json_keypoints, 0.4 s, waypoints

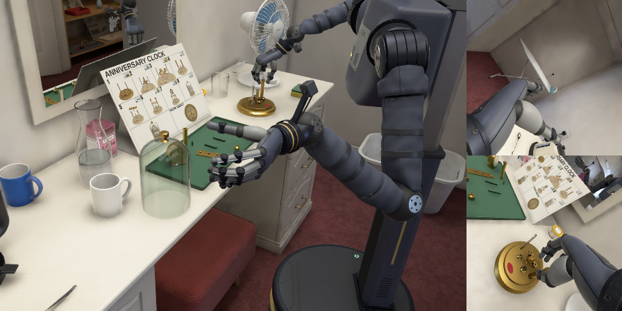R 374 -491 120, 7 -1 -100, 96 29 6, 22, tips 15 28 124, 24 66 125, 6 65 125, -10 41 65, -22 40 58. L 447 561 390, 97 20 12, 19 -98 10, 96, tips 15 12 123, 21 -106 124, 4 -106 125, -13 -107 122, -28 -104 102. Camera 373 1229 762, 5 -86 -51, -99 -9 5
{"right": {"points": [365.4, -490.1, 239.4, 353.4, -497.1, 118.4, 393.7, -485.0, 121.1], "thumb": [14.8, 28.3, 124.1], "index": [23.6, 65.5, 125.3], "middle": [6.1, 65.3, 125.2], "ring": [-9.8, 40.6, 65.0], "little": [-21.7, 39.8, 58.2]}, "left": {"points": [330.4, 536.7, 375.8, 458.2, 504.7, 396.0, 435.8, 617.9, 384.0], "thumb": [15.0, 12.0, 123.1], "index": [21.1, -105.7, 124.2], "middle": [4.0, -106.2, 125.3], "ring": [-12.6, -106.9, 121.5], "little": [-28.2, -104.4, 102.2]}}

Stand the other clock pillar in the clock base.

{"right": {"points": [393.8, -397.0, 317.6, 379.8, -404.0, 196.6, 422.3, -390.8, 199.1], "thumb": [14.8, 26.7, 124.1], "index": [23.6, 66.5, 125.3], "middle": [6.1, 67.3, 125.2], "ring": [-9.8, 40.7, 66.5], "little": [-21.2, 38.8, 59.8]}, "left": {"points": [330.4, 537.1, 375.6, 458.2, 505.1, 395.8, 435.8, 618.2, 383.8]}}
